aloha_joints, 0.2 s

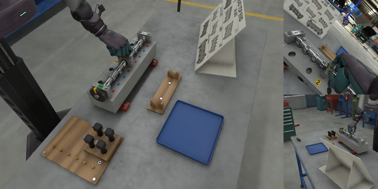R joints -31 54 -3 114 22 -27 -4, 492 210 1003, 5 1 -100, 98 20 5, 5, tips 11 33 106, 18 61 108, 7 44 74, -10 40 65, -21 40 59. Torso joints 924. Base. Camera 909 -355 1568, -33 56 -76, 89 45 -5
[-0.550, 0.937, -0.054, 1.990, 0.376, -0.477, -0.066, 0.05, 0.011, 0.033, 0.106, 0.018, 0.061, 0.108, 0.007, 0.044, 0.074, -0.010, 0.040, 0.065, -0.021, 0.040, 0.059, 0.924, 0.000, 0.000, 0.000]

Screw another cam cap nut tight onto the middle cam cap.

[-0.595, 0.935, -0.056, 1.997, 0.420, -0.484, -0.069, 0.05, 0.018, 0.033, 0.106, 0.018, 0.062, 0.108, 0.007, 0.044, 0.074, -0.010, 0.040, 0.065, -0.021, 0.040, 0.059, 0.924, 0.000, 0.000, 0.000]
